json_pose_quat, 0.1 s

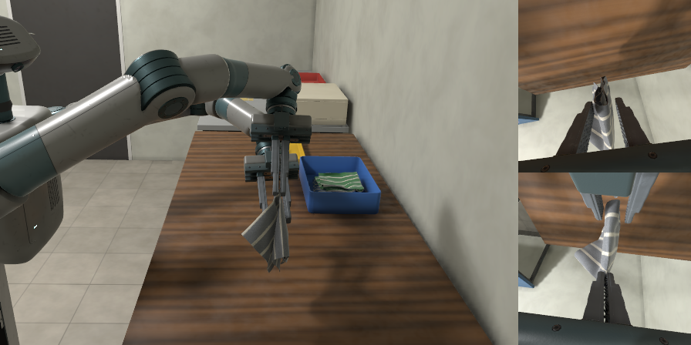R 660 -87 269, -2 -71 -71, 100 -3 0, 3. L 660 -26 173, 9 -85 -51, 100 8 5, 38. Base. Camera 613 -1010 676, 0 93 -37, 100 1 2
{"right": {"position": [0.660, -0.087, 0.269], "rotation": [0.267, 0.661, 0.645, -0.276], "gripper": 0.003}, "left": {"position": [0.660, -0.026, 0.173], "rotation": [0.378, 0.600, 0.629, -0.318], "gripper": 0.038}, "base": [0.000, 0.000, 0.000]}

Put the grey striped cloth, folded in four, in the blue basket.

{"right": {"gripper": 0.001}, "left": {"rotation": [0.417, 0.572, 0.652, -0.272]}}
